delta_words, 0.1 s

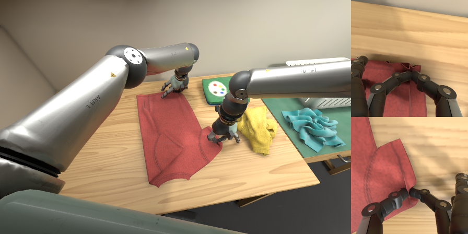R 185 584 326, -1 100 -1, 97 1 22, 0, tips 0 -10 142, 23 86 142, 0 6 142, -23 85 142. L 9 583 640, -11 94 33, 97 3 23, 0, tips 0 10 143, 23 -80 144, 0 -2 142, -23 -87 141. Base. Head 10 52. Camera 600, 0 79 61, 100 0 0

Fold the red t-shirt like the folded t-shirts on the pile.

R left 2 down 3 near 1 tipaway 0t500508497i500501500m500487495r500497502 L left 3 down 5 tipnear 1 ccw 1 tipleft 1t500491496i500502501m500511495r500506503 B500500500
